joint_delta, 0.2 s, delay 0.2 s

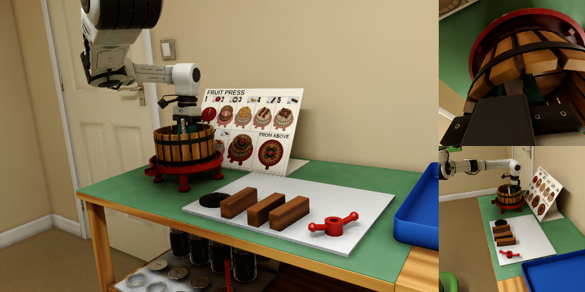R joints -67 72 86 58 -70 -91 18, 798 337 115, -13 2 -99, -17 -99 0, 37. Torso joints 460. Base. Camera -77 -497 391, 76 61 -24, 61 -79 -7

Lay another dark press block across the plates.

R491523483531489465487500 B500500500
